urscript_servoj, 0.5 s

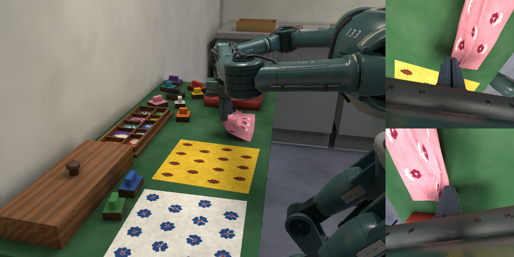R joints 75 45 -85 92 -94 93 -52, 454 -237 14, -19 -3 -98, 97 14 -19, 0. L joints 84 5 -89 82 85 -90 -8, 445 -52 66, -1 -1 -100, -100 -9 1, 2. Torso joints 312. Base. Camera 279 1020 490, 22 -89 -40, -97 -24 0
servoj([1.3147, 0.7906, -1.4907, 1.6053, -1.6323, 1.6268, -0.9045]) # right
rq_move(255) # right
servoj([1.4676, 0.0882, -1.5456, 1.4274, 1.4780, -1.5687, -0.1475]) # left
rq_move(251) # left
set_torso([0.312])
set_base([0.000, 0.000, 0.0000])

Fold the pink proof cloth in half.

servoj([1.3087, 0.7904, -1.4952, 1.6038, -1.6305, 1.6271, -0.9057]) # right
rq_move(251) # right
servoj([1.5208, 0.0606, -1.4970, 1.4012, 1.5210, -1.6295, -0.1476]) # left
rq_move(255) # left
set_base([0.000, 0.000, -0.0001])
